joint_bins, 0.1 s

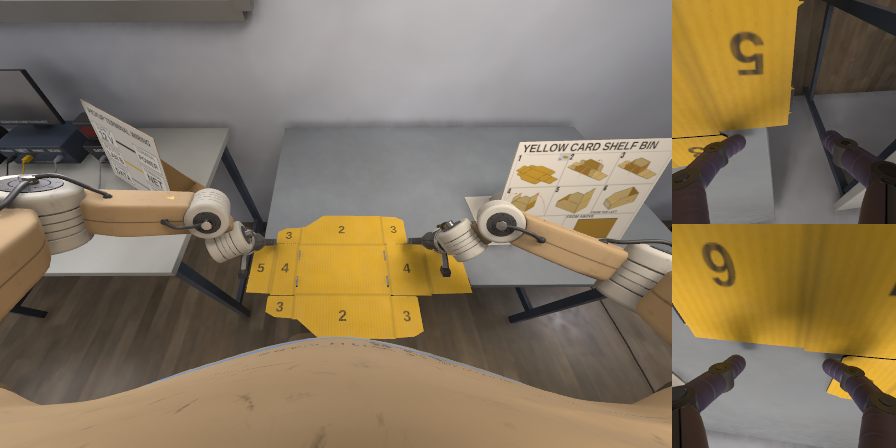R joints 42 40 -69 101 -59 -62 35, 418 -278 826, 47 -12 -88, 5 99 -10, 71, tips 0 -44 146, 0 44 147. L joints 67 29 -105 100 -61 -53 67, 414 239 825, 46 12 -88, -7 99 10, 71, tips 0 44 146, 0 -44 147. Torso joints 579. Base. Head 0 57. Camera 87 -1 1435, 54 0 -84, 0 -100 0

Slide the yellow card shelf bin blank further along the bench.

129 127 130 128 124 128 130 144 128 128 128 128 127 128 128 127 129 128 126 128 129 144 128 128 128 128 128 128 128 128 128 128 128 128
